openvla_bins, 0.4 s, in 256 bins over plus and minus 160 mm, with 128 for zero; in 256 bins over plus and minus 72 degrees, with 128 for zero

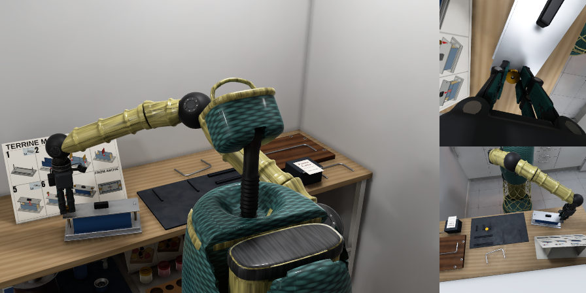R -538 208 1782, -2 90 43, 39 40 -83, 25. Base. Camera 1073, 1 -90 -43

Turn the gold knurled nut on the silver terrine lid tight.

128 128 128 128 117 124 81 128 128 128
